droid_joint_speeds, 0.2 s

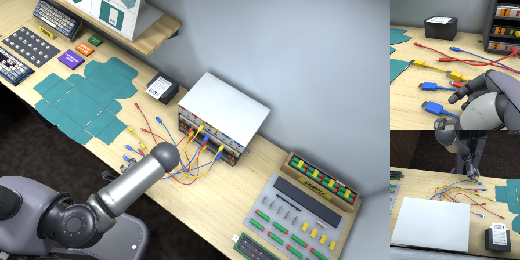R joints 93 26 16 131 -22 80 22, 356 -66 39, 31 63 -71, 90 -44 0, 15, tips 12 20 105, 13 58 105, 5 37 62, -8 34 56. Torso joints 834. Base. Camera 81 -424 1130, 44 12 -89, 36 -93 5

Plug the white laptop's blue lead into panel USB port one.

[-0.08, -0.12, 0.13, -0.30, 0.09, -0.17, 0.01, 0.81, 0.000, 0.000, 0.000, 0.000, 0.000, 0.000, 0.000, 0.000, 0.000, 0.000, 0.000, 0.000, 0.000, 0.000, 0.000, 0.00]
